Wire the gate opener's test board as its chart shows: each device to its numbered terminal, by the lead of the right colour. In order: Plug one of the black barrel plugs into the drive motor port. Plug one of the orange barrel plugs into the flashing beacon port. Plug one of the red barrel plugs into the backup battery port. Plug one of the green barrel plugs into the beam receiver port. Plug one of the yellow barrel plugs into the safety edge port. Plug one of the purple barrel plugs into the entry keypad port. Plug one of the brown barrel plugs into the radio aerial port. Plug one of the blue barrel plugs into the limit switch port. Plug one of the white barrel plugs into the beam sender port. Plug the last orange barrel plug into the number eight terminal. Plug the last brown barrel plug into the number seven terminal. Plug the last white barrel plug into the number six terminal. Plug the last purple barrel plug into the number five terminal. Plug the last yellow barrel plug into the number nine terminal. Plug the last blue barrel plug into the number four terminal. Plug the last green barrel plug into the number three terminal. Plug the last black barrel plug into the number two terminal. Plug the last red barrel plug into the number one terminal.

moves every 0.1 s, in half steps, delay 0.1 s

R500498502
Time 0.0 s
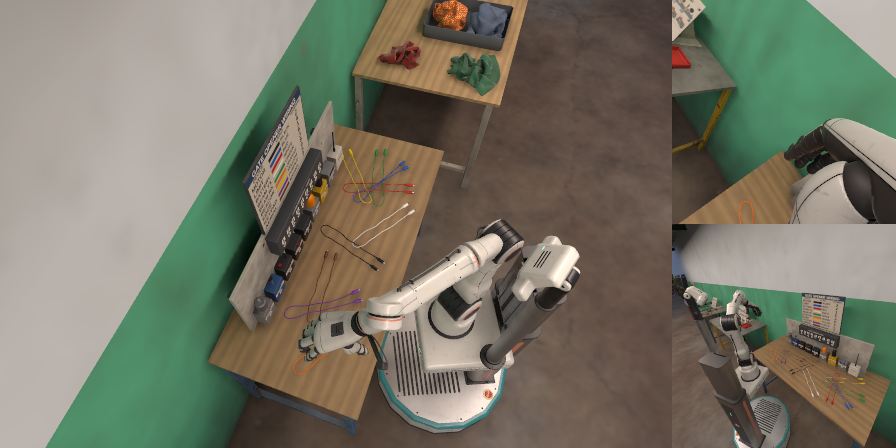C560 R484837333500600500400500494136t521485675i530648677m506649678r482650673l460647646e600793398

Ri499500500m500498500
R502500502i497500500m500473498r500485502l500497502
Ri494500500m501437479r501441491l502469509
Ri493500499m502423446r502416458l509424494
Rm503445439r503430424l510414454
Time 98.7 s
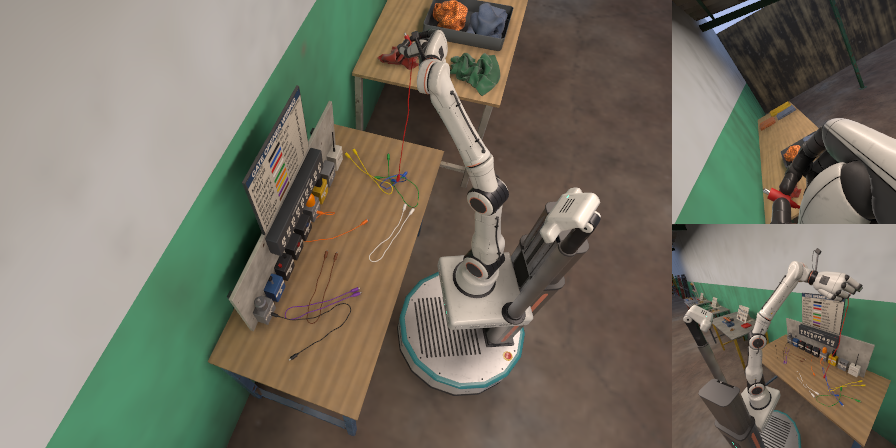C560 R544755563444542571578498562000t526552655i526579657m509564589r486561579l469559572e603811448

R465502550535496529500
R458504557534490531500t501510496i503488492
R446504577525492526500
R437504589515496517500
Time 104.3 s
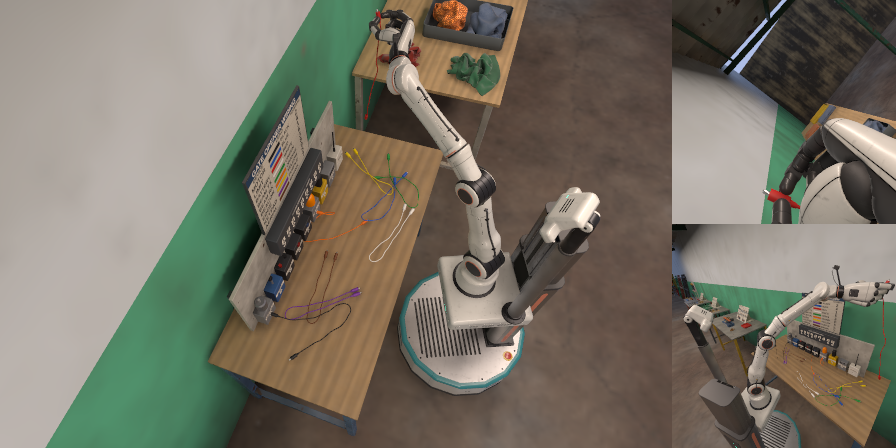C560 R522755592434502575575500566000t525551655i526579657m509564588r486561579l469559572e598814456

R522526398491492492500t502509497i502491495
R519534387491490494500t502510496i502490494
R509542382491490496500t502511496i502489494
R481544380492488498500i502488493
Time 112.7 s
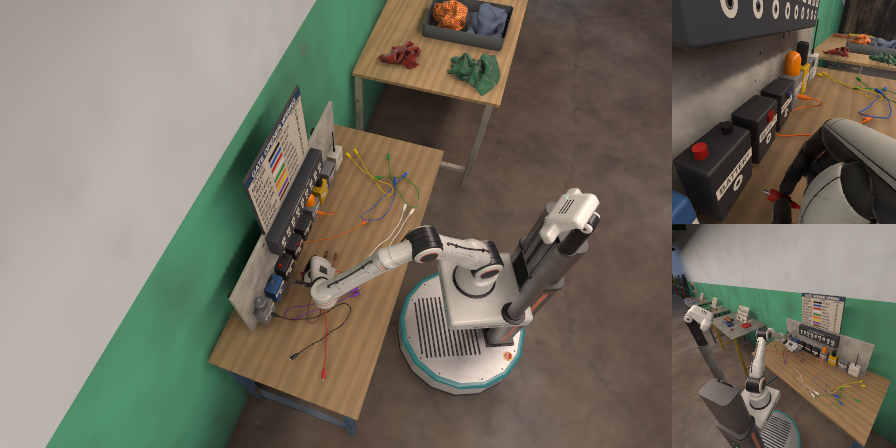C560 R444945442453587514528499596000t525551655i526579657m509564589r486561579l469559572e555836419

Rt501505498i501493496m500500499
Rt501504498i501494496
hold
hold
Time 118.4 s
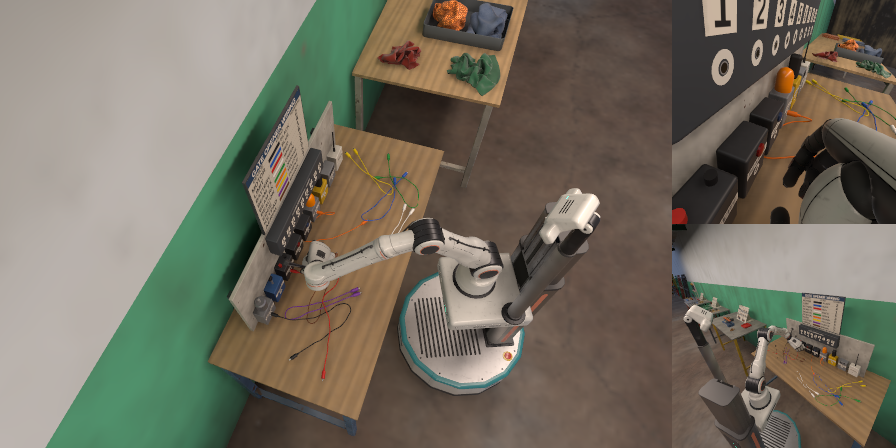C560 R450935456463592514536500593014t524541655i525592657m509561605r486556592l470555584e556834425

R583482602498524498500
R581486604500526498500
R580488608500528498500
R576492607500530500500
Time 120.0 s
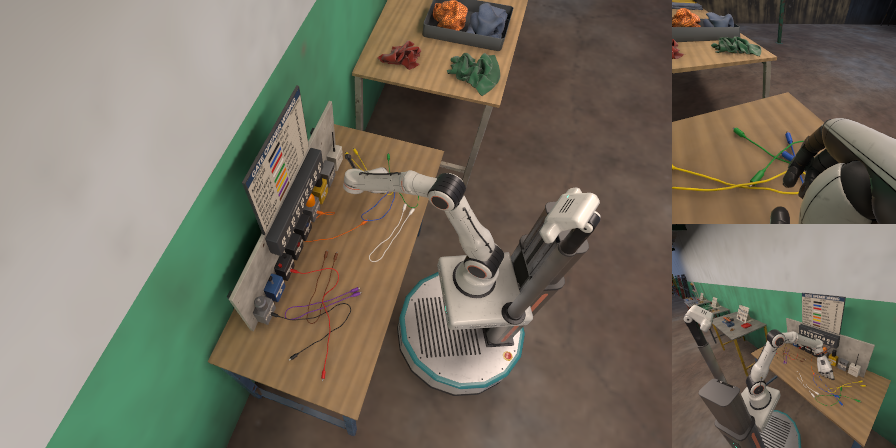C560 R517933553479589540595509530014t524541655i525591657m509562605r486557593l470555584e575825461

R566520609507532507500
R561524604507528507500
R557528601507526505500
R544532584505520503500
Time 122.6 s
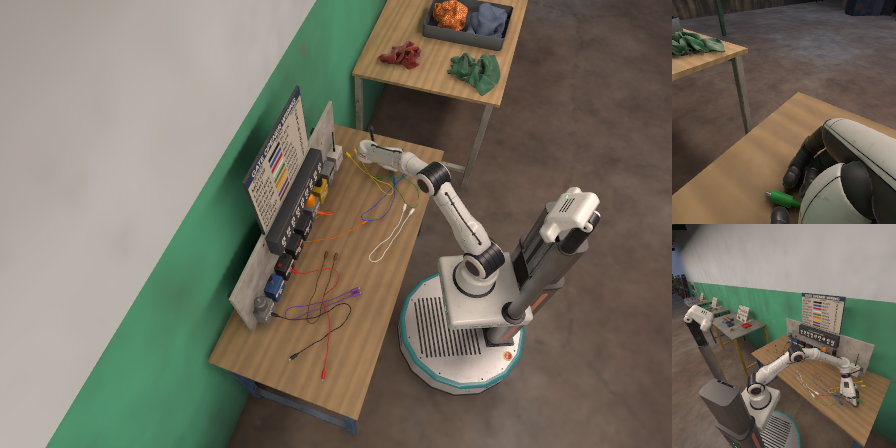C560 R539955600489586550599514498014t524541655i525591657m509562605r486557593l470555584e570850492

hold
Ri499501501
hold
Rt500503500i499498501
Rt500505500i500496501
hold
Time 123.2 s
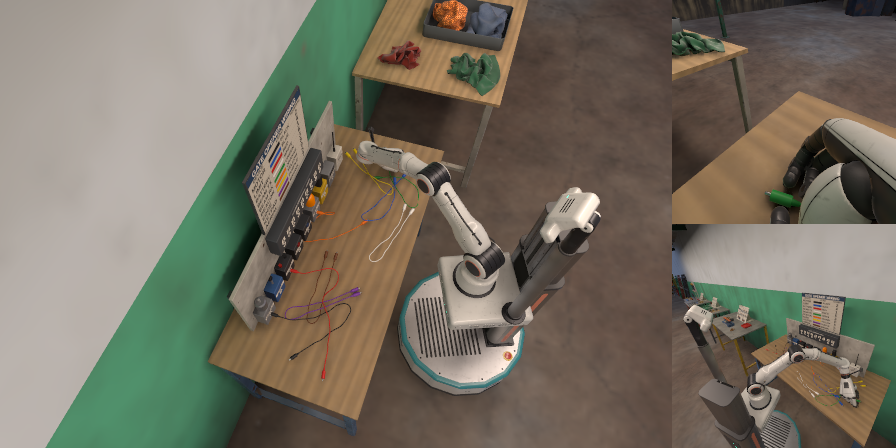C560 R539955600489586550599514498013t524542655i525591656m509562605r486557593l470555584e570851492

Rt500504500i500496501
Ri500496501
R500504498t500502500i500496501
Rt500503500i500496501
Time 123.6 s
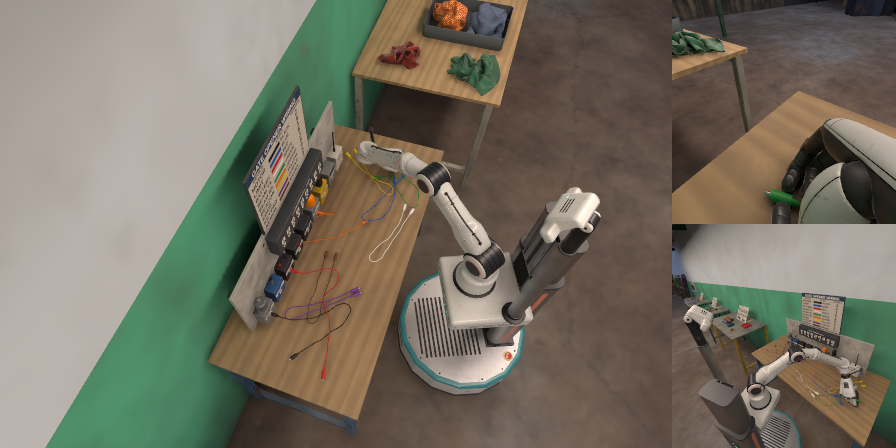C560 R539956600489586550599514498005t524547655i525585656m509562605r486557593l470555584e570851492

Rt500504500i500496501
Rt500504500i500496501
Rt501500499i500500501
Rt501502497i501498498m500500499r500500499l500500499
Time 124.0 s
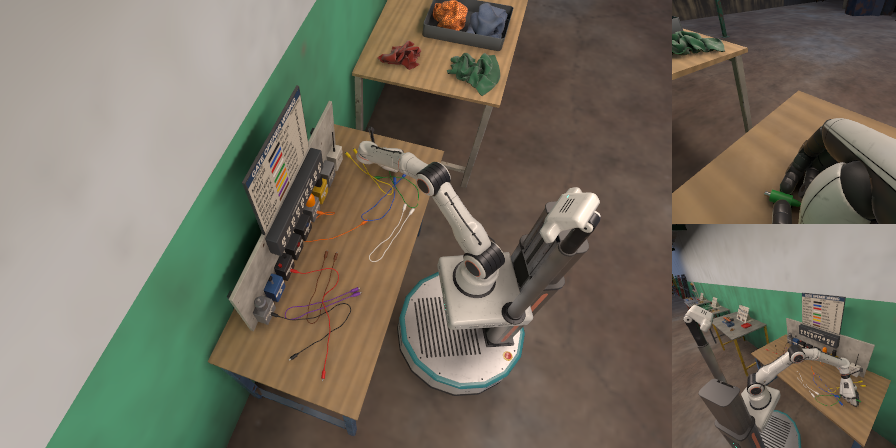C560 R539956600489586550599514498000t524550656i526581657m509561605r486557593l470555584e570851493

Rt501506496i501495496m500500496r500500496l501501497
Rt501509496i501493496m500500495l501501496
Rt501508497m500500495r500500496l501501496
Ri501493498m500500495r500500496l501501496
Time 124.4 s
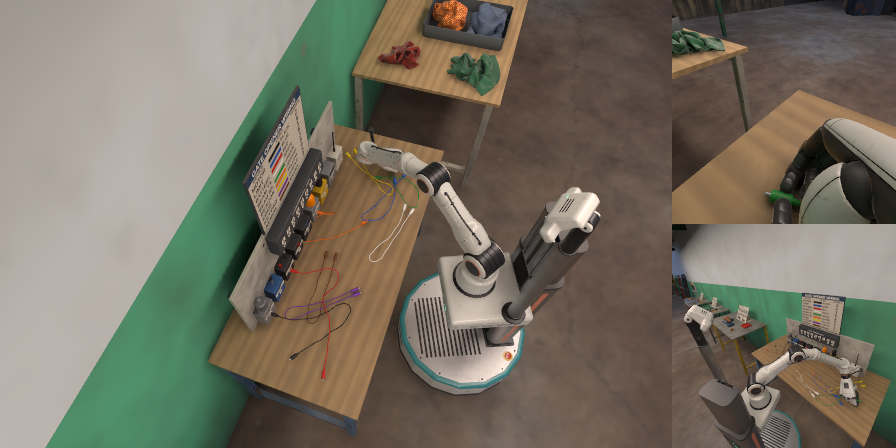C560 R539956600489586550599514498000t525551654i526580655m509562601r486557590l470556581e570851493

Rm500500496r500500496
Rm500500496r500501496l500501497
R500498498t501509496i502491496m500500496r499501496l500501497
R500482498502500500500t501510496m500500496r499501496l500501497
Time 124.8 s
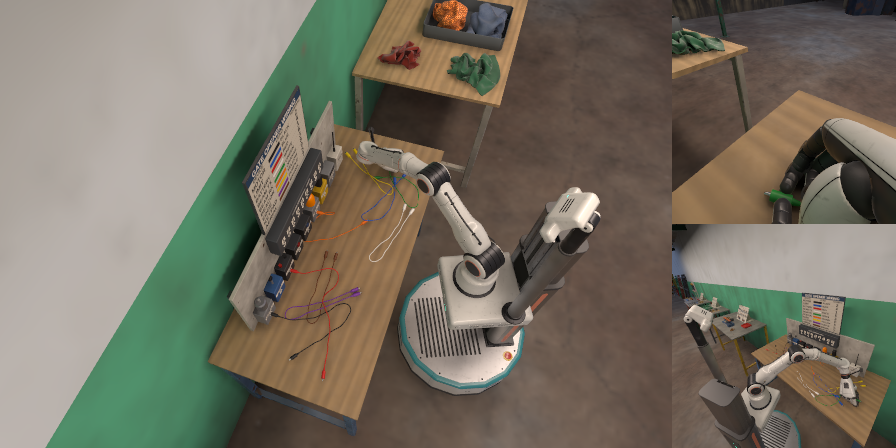C560 R539956600489586550599514498000t525551654i526579656m509562596r486557585l470557577e570851493

R502458500504500503500t500509497m500500496r499501496l500501497
R506428501505500505500t501508497i501493496m500501497l500501497
R510408500507502507500t500507498i500493497m500501497r500502498l500501498
R523392496509504508500t501508497i501492496m500502498r500502499
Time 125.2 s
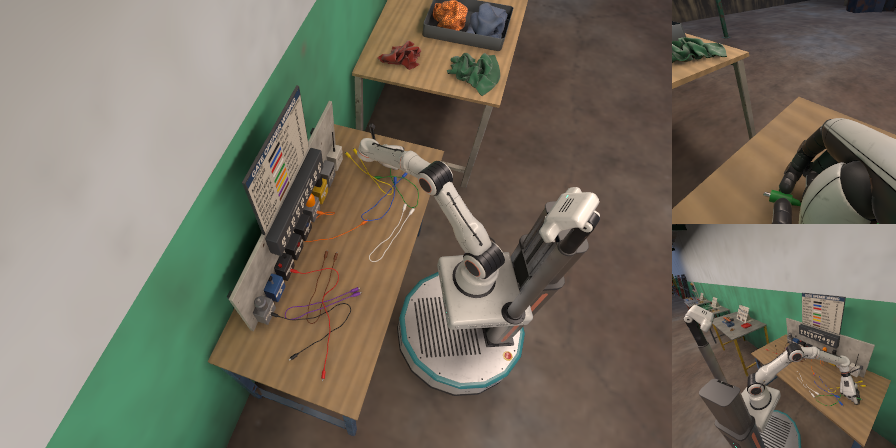C560 R539947601487584553599516499000t524551654i527579656m509562591r486558581l469559573e572846490

R536378495511504506500t501507497i501493497r500502499
R548372493511504504500t501508497i501492496r499502499
R557382491510506500500t501509496i501491495
R558388493509506496500t502510495i502490494
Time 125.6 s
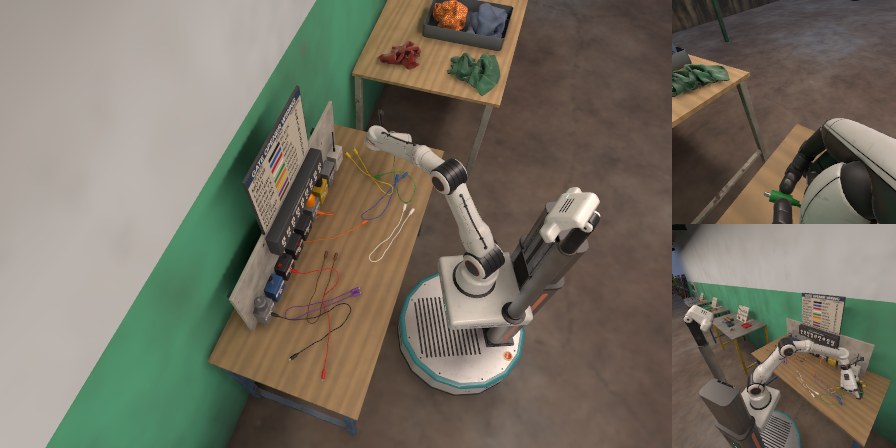C560 R546921600484579559598522498000t524551655i526579656m509564589r486560580l469559572e582831481

R558386493509506494500
R557380491510506492500t502511495i502489494
R553378490512506490500
R539374489515506489500
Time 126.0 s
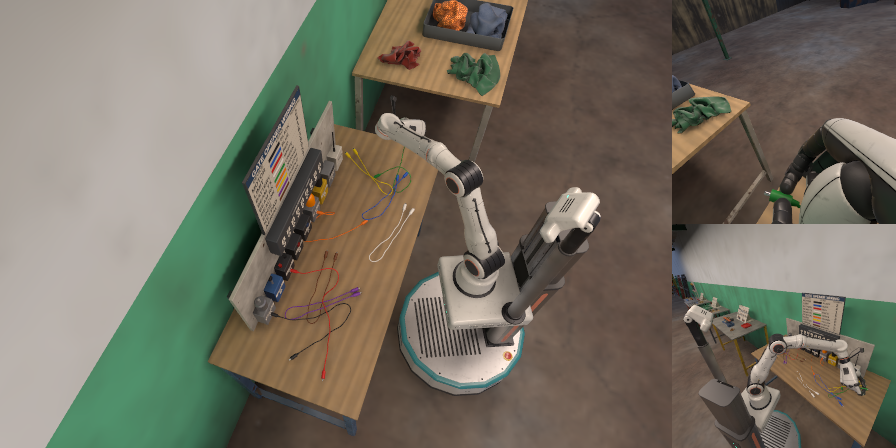C560 R559896599489575565598518496000t525552654i526579656m509564589r485561579l469559572e591822471

R525368489515504489500
R507372485515504489500
R499370484516504489500
R493370482516504491500
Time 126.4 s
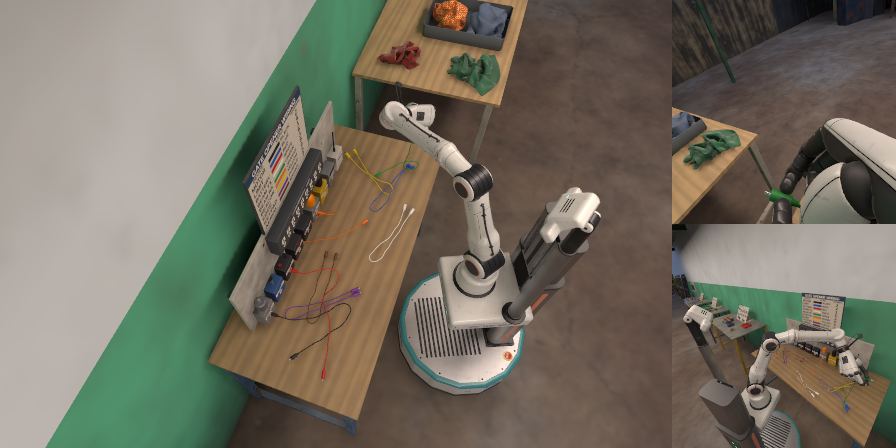C560 R566867596495568573599512495000t525552654i526579656m509564589r485561579l469559572e595817464

R493368484518504493500
R491368484519506496500
R491368482519506498500
R492370480520506502500
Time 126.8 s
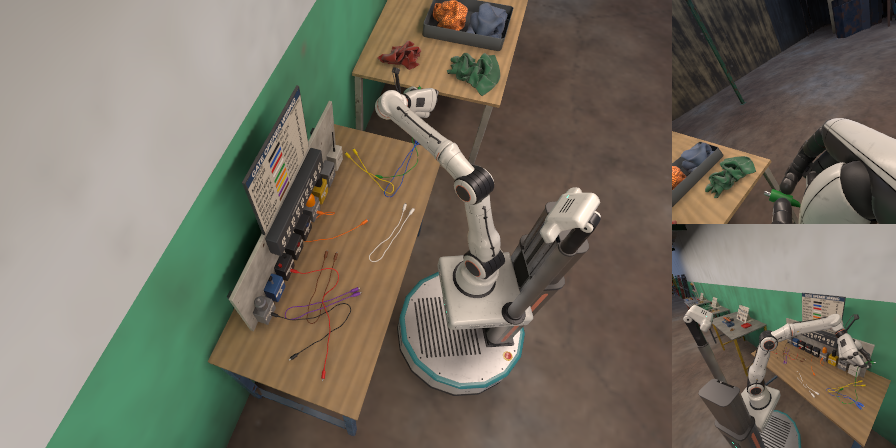C560 R565838593501559581600507494000t525552654i526579656m509564589r485561579l469559572e595816461

R490370478522508504500
R486376469519506506500
R482374458520504510500
R480378445522502513500
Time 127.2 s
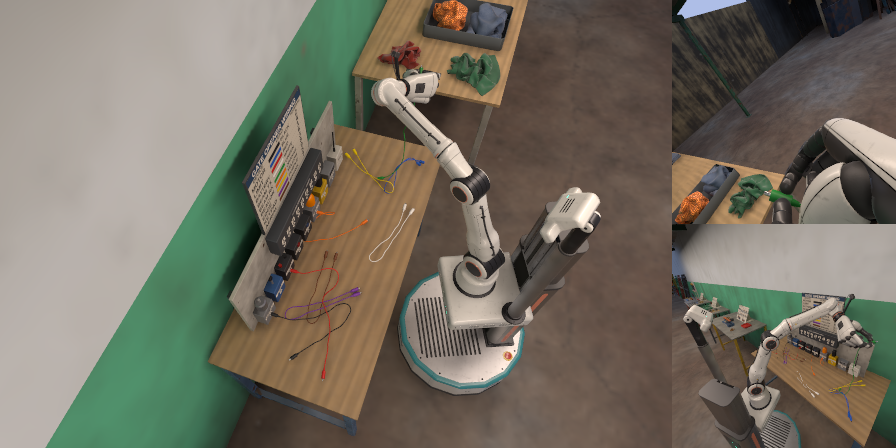C560 R563810588503548588599511490000t525552654i526579656m509564589r485561579l469559572e592817461

R477388440520500514500
R473394431519496516500
R471400421517492516500
R468422404510486510500
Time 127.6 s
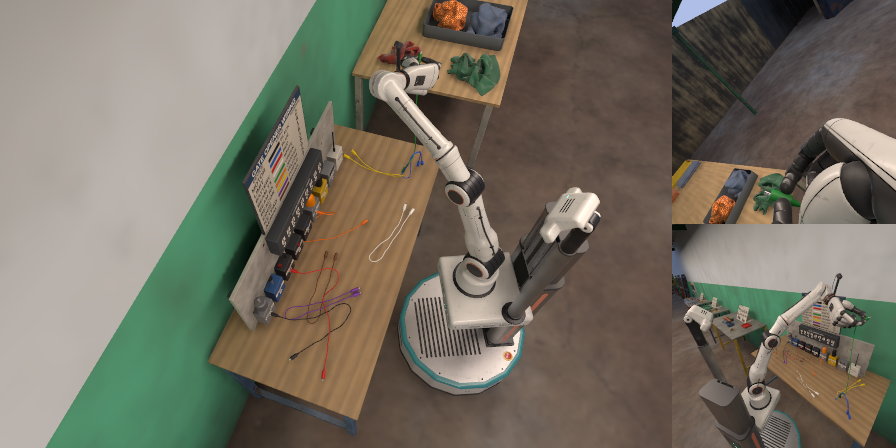C560 R558784575498535593597524493000t525552654i526579656m509564589r485561579l469559572e588818460

R461446388505480505500
R459472378500472500500
R458488375497468495500
R458494373497464495500
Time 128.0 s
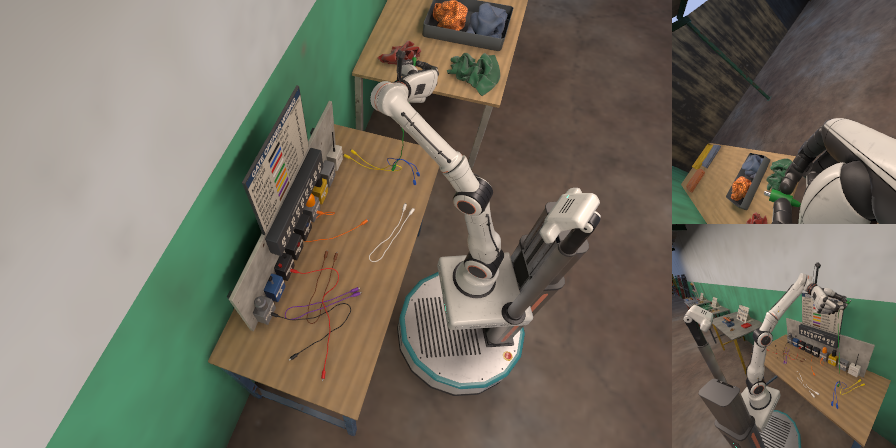C560 R549772552483531593596528508000t525552654i526579656m509564589r485561579l469559572e595813447

R459500380497464495500
R457500377498460498500
R455500377498458500500
R459500380498458500500
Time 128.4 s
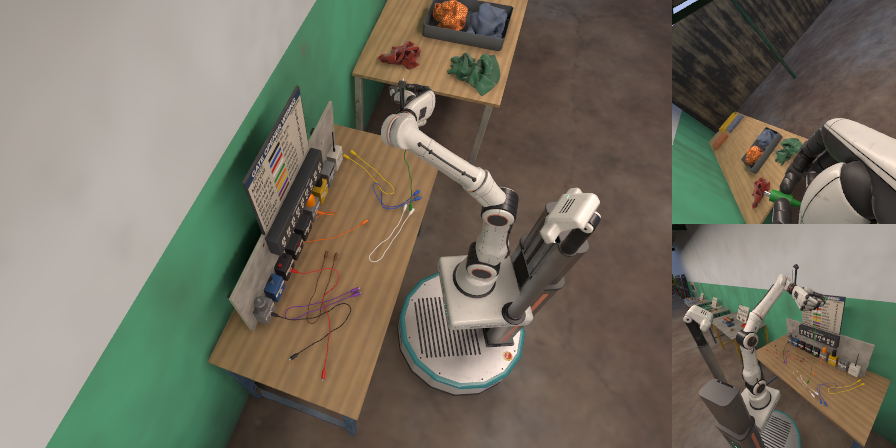C560 R538771524460532586591525533000t525552654i526579656m509564589r485561579l469559572e612809435

R457502379498456500500
R457500379498456500500
R454500374498454502500
R454500372498454502500
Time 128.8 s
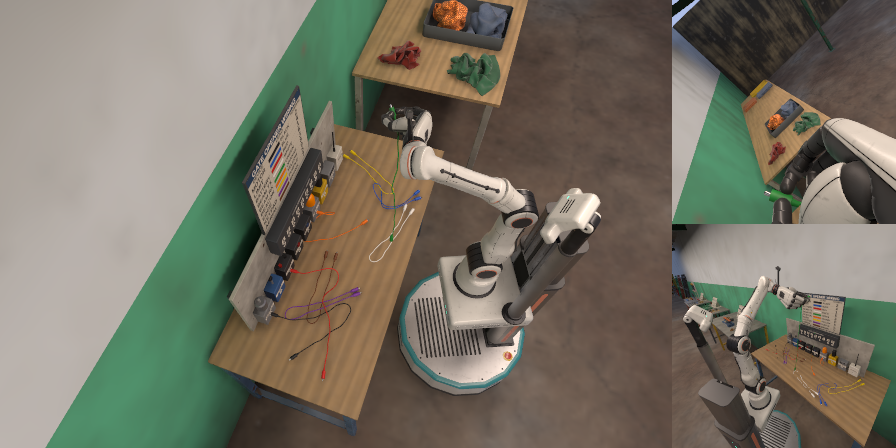C560 R528771497437533570577524559000t525552654i526579656m509564589r485561579l469559572e625810434

R455500377498458500500
R455500381498460500500
R454504383500462500500
R456516383503464496500
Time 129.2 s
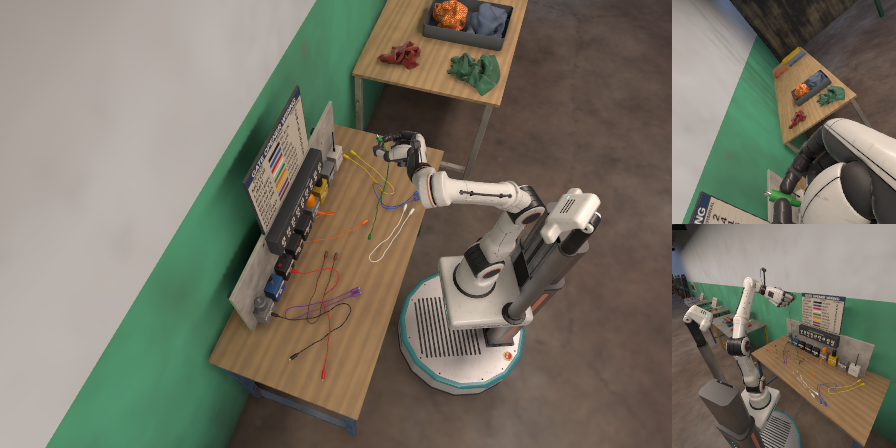C560 R517771468419533548556525579000t525552654i526579656m509564589r485561579l469559572e628810438

R459534390504468489500
R469572420510476482500t501511496i503488494
R481602453515484475500
R493598482515492476500
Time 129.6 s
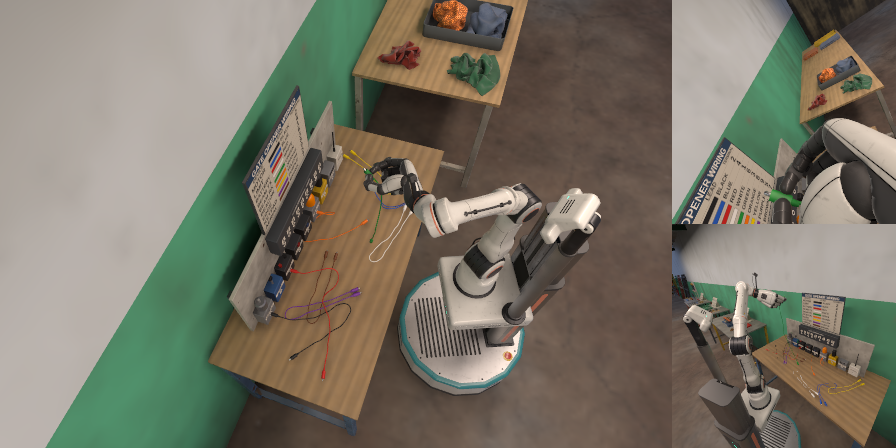C560 R509781445413539532541517590000t525552655i526579656m509564589r485561579l469559572e626810440

R499582494513496478500
R500560500507500483500
R500540500504500489500
R500518500
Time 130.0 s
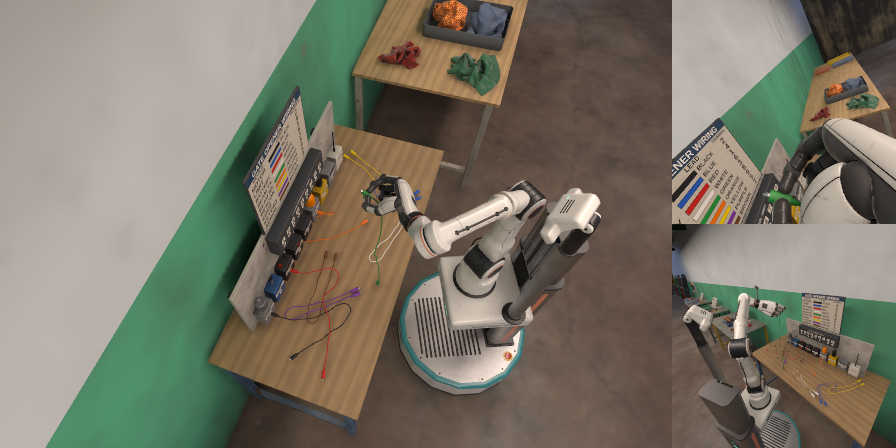C560 R508799443419548534539502592000t525551655i528579657m509564589r485561579l469559572e630810442

Rt501507497i500491495
R500500502t500506497i499492495
R500500502t500504498i499494496
hold
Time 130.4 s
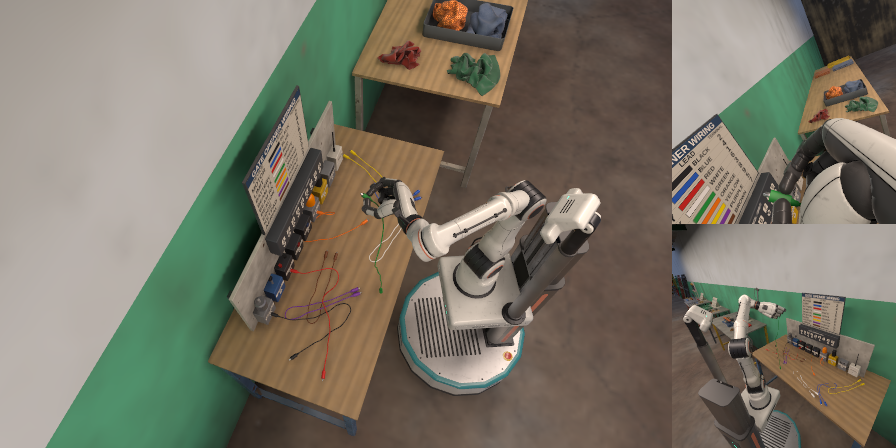C560 R508802443420549534539500592000t524551655i526579657m509564589r485561579l469559572e630810442

Rt501505498
R501500504
hold
hold
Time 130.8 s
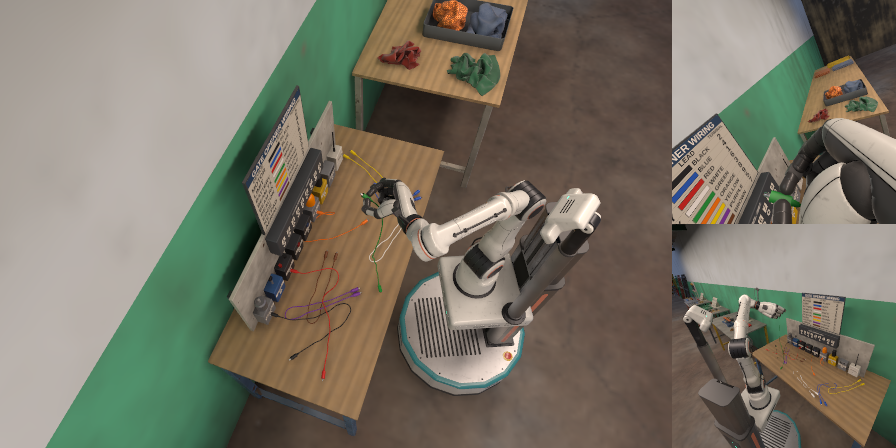C560 R508802443420549534539500592000t524551655i526579656m509564589r485561579l469559572e630810442

hold
R502498519500504500500
R503498537500510500500
R504500560500516500500
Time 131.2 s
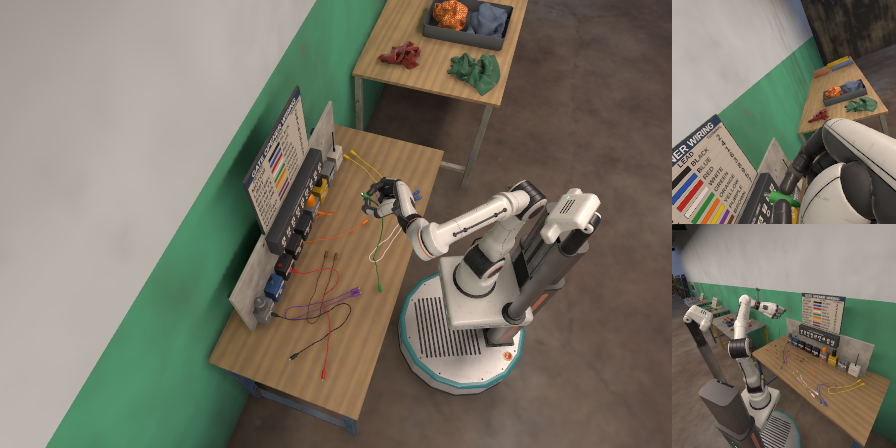C560 R508802444420549535540500592000t524551655i526579656m509564589r485561579l469559572e630811442

R504504580500522498500i501494497
R498512604503528496500
R489522616507530497500t501507497i502493496
R479540616511526494500t501508497i502492495
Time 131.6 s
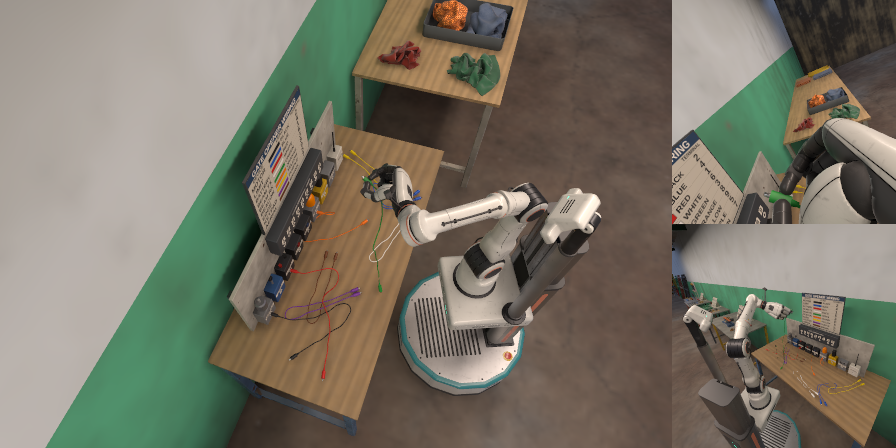C560 R509803462427550547553499585000t524551655i526579656m509564589r485561579l469559572e630810439

R472558609512520492500t501509497i502491495
R468574600512514492500t501510496i501490494
R468582589509506494500t501511495i501489493
R467588585507502495500i502489493
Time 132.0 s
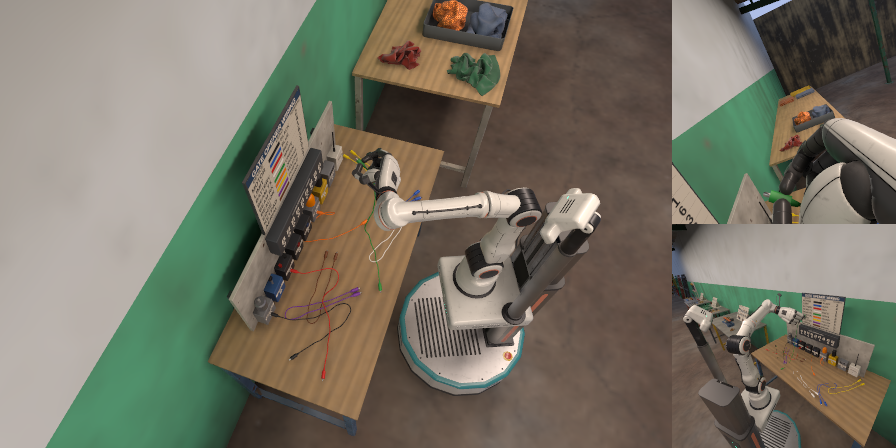C560 R504815487437549560565490576000t524551655i526579656m509564589r485561579l469559572e625810435

R465594583503498496500
R461600564496494499500
R458608547494490501500
R462612517492486498500
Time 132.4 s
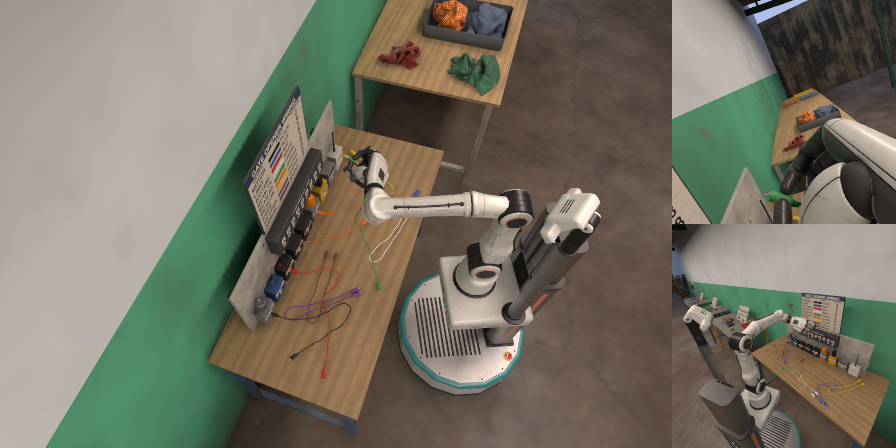C560 R495836504437550560563487576000t524551655i526579656m509564589r485561579l469559572e620809434

R466620495489484496500
R471620480489484492500
R475622473491486486500
R475620471492488480500
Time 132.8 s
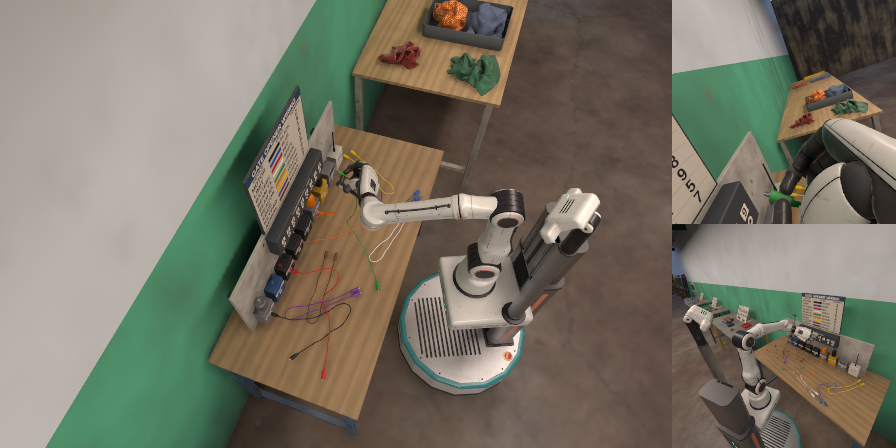C560 R487862505433555550555491583000t524551655i526579656m509564589r485561579l469559572e614809434

R475622471495490476500
R475618471497492475500
R476618469497494473500
R475618471497494475500
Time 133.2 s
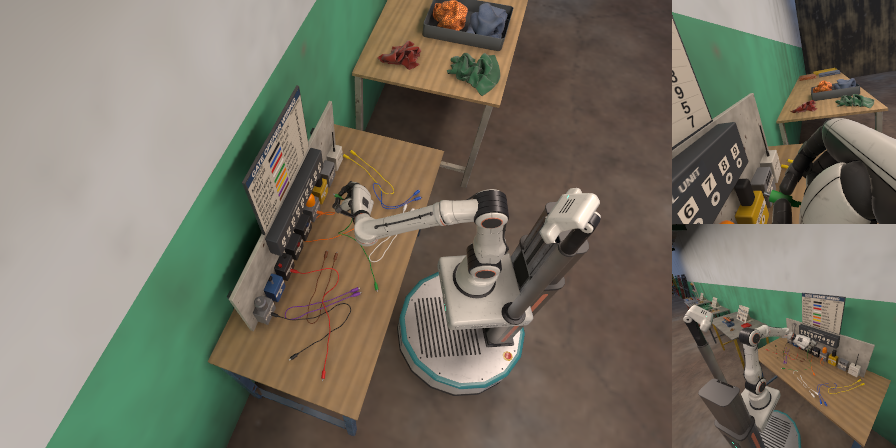C560 R481889498440567543547485587000t524551655i526579656m509564589r485561579l469559572e601811435

R475620471499492475500
R475616473498492477500
R473616474498494479500
R465610479500496482500
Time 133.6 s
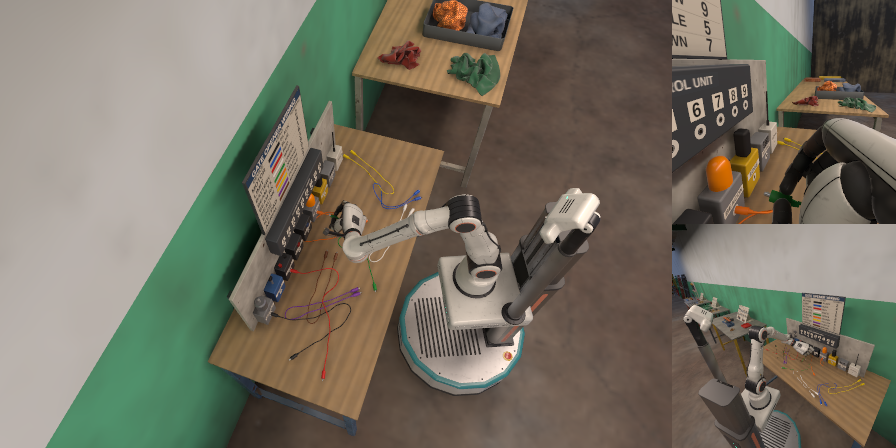C560 R476916491452578541539478589000t524551655i526579656m509564589r485561579l469559572e582817434

R460598488499496485500
R454580497498498491500
R454560505
R465536509
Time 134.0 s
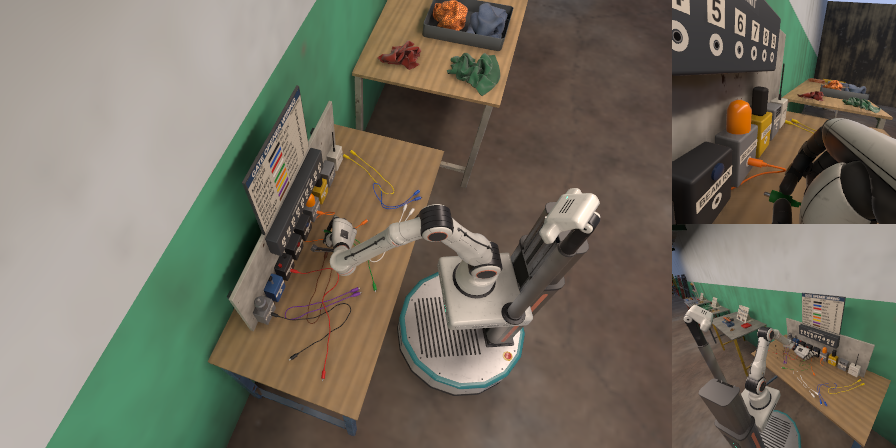C560 R467939488461583540535474590000t524551655i526579656m509564589r485561579l469559572e562829433

R476520507500500502500
R489504504
Rt501509496i502490494
Rt501508497i502491495
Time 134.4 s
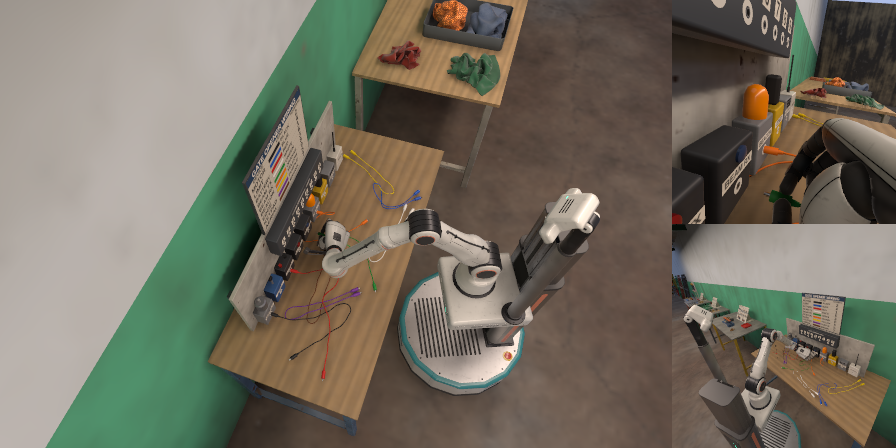C560 R461945490461583540536474590000t524551655i526579656m509564589r485561579l469559572e555834434

Rt500505499i501494497
hold
hold
hold
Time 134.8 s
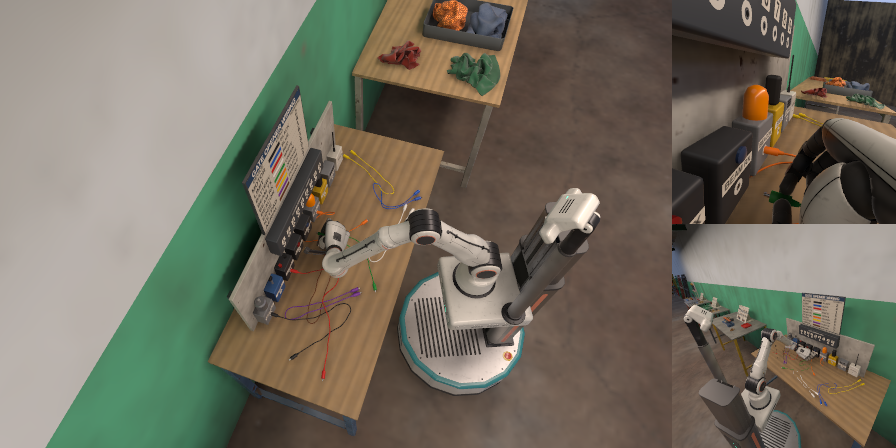C560 R461945490461583540535474590000t524551656i526579657m509564589r485561579l469559572e556834434

hold
hold
R487496502511504494500
R475496503521508488500
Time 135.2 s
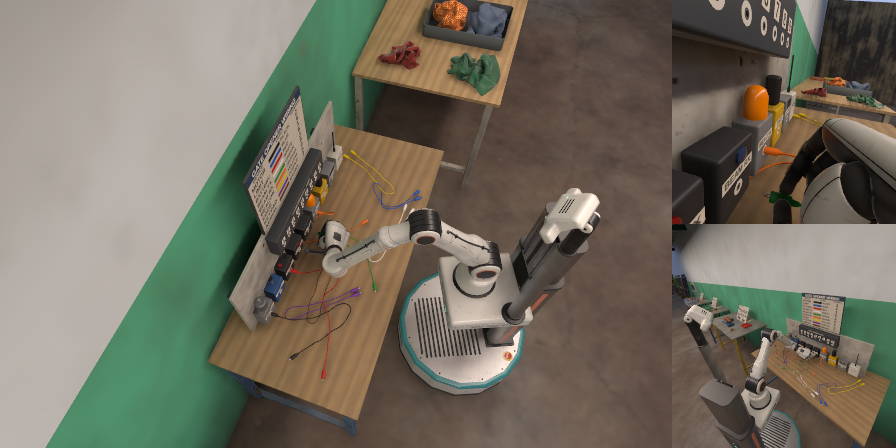C560 R461945490461583540535474590000t524551656i526579657m509564589r485561579l469559572e556834434

R471498504516506489500t501506498i501493496
R474500509t501507497
R480498508t501506497
R485498505
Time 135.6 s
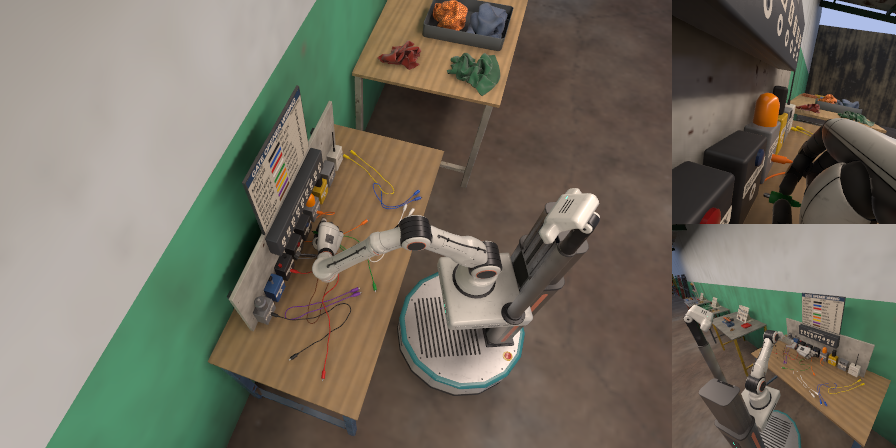C560 R455944492468581549537463585000t524551656i526579657m509564589r485561579l469559572e548842432

R487498504t501505498i501494496
R491498504
R495498503
hold
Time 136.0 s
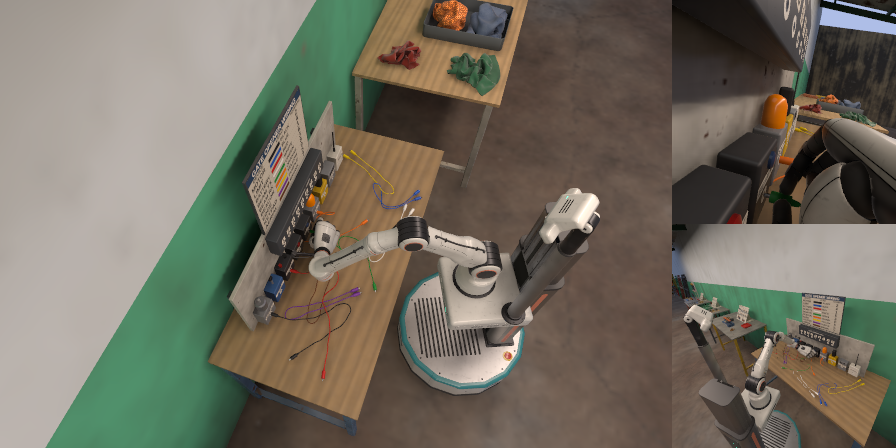C560 R452945493468581549537463585000t524551655i526579656m509564589r485561579l469559572e547844433

Rt501506498i501493496
Rt501507497i501492495
Rt502509497i502491495
Rt502510496i502490494
Rt502511496i502489494
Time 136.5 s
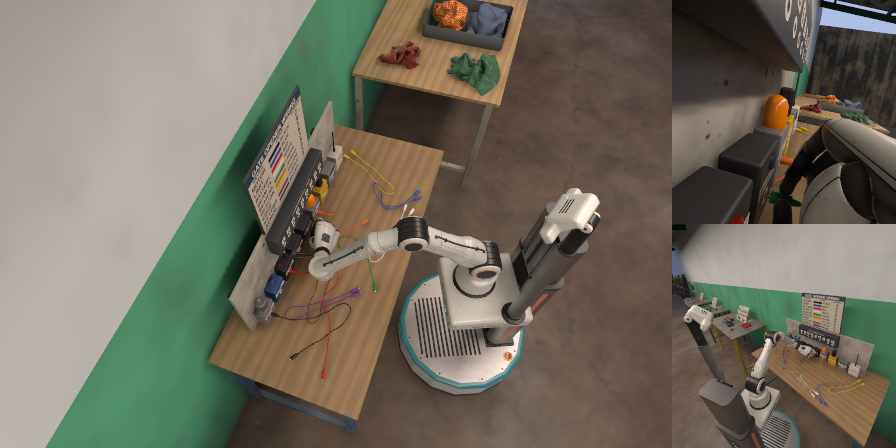C560 R452944493468581549537463585000t524551655i526579656m509564589r485561579l469559572e547844433

Rt502512495i502488493
R500498502t502516493i503485491
R496496501i503484490
R491496502
R489496504t503516492
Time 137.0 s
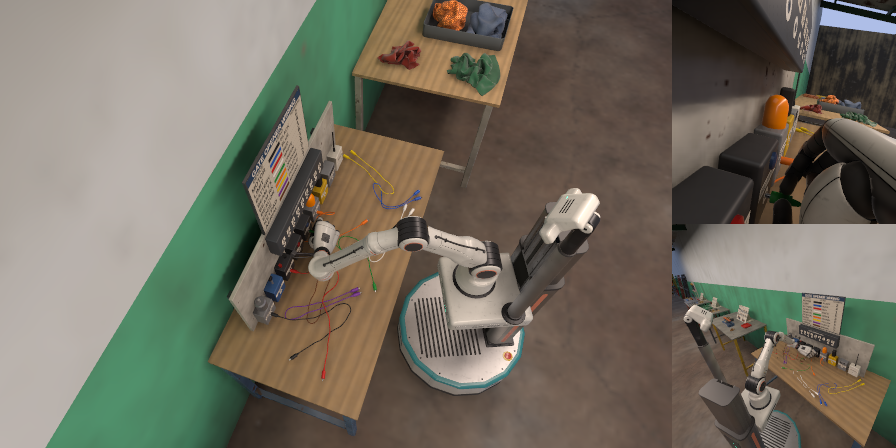C560 R452944493468581549537463585000t524551655i526579656m509564589r485561579l469559572e547844433

R486498507
R484498507
R484496507
R486496507
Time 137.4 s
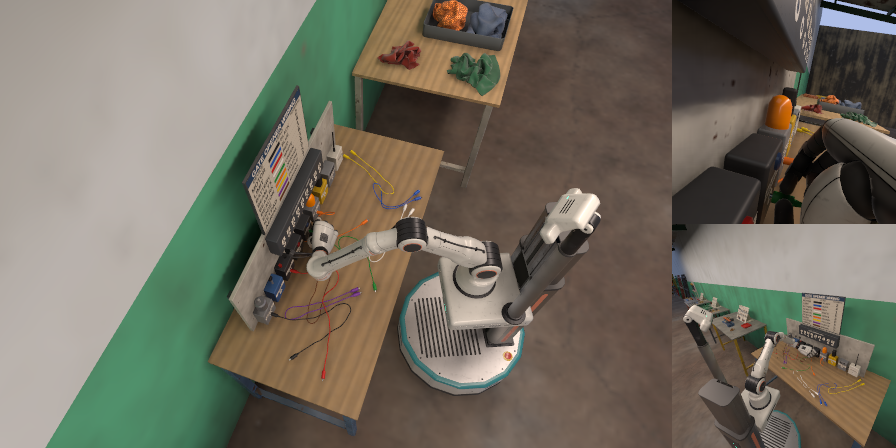C560 R450945493468581549537463585000t522552654i526579656m509564589r485561579l469559572e546845433

R491496504
R489494504
R491494504
Rt505517492i503484491
R495494503
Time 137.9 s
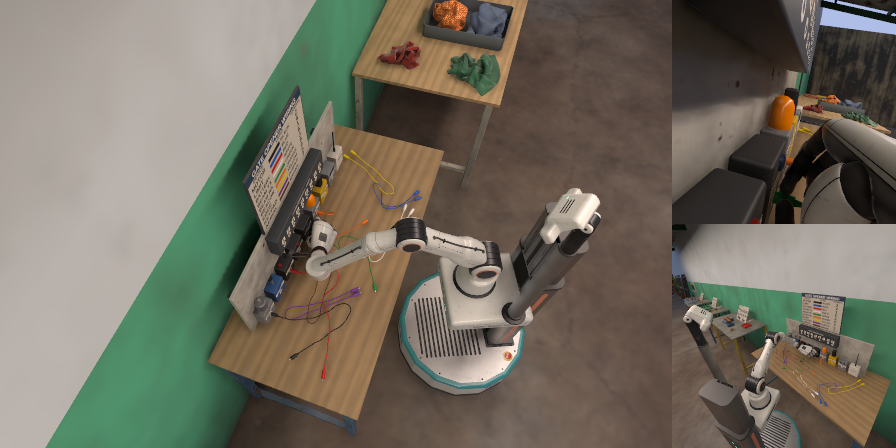C560 R449945493468581549537463585000t522552654i526579657m509564589r485561579l469559572e545846433

R500494500
R504496501
R506496499
hold
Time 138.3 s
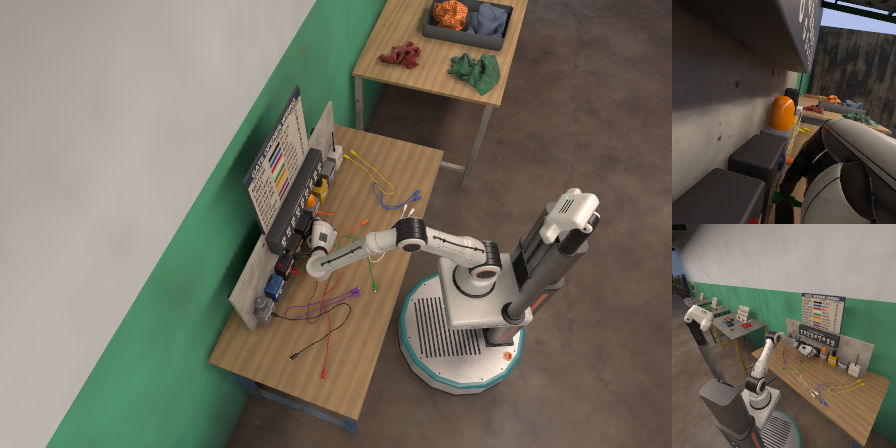C560 R450945493468581549536463585000t522552655i526579657m509564589r485561579l469559572e546845433

hold
Rt503515493i503486492
Rt501507497i501493497
Rt500499500i500501500
hold
R504498499t500498500i500502500
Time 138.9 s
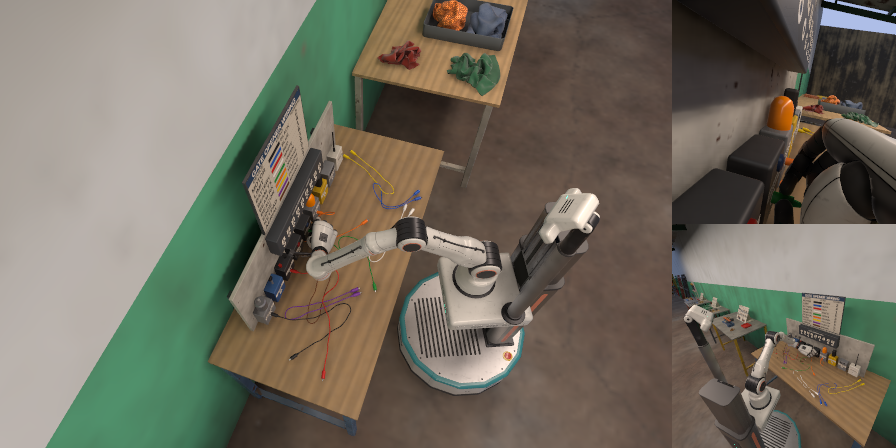C560 R450944493468581549537463585000t522551655i526579657m509564589r485561579l469559572e546845433

R506498499t500498500i499503500
Rt500496500i499504500
R504496501t501491500i499510499m500498507r500498506l501498505
R509488498m500497510r500498505l500498504
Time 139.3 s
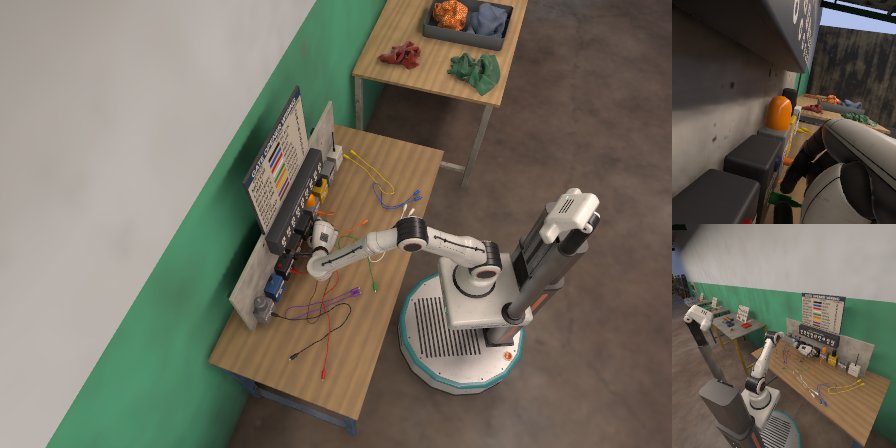C560 R451944493468581549537463585004t522548655i525583657m509564589r485561579l469559572e546845433

R517478497500498498500t501496499m500498511r500497510l501497508
R538464506496498497500t501500500m500500509l500499505
R561454522493500496500m500501506r500500505l500501504
R577454554487504495500m500500503r500500503l501500502
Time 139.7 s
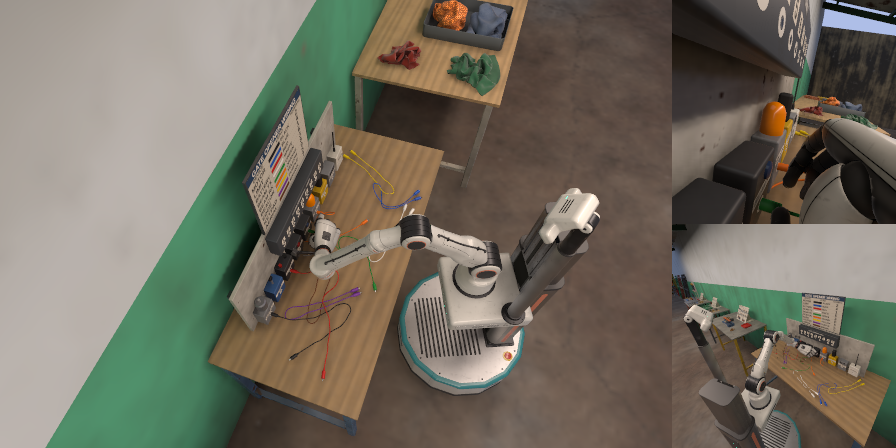C560 R455940493468581548535463586013t523541655i525591656m509561601r486557589l469556580e550839433

R580464581481508494500m500500502r500500503l501500502
R576472599478510496500
R571480606478510498500r500500502l500499502
R567486611479512502500
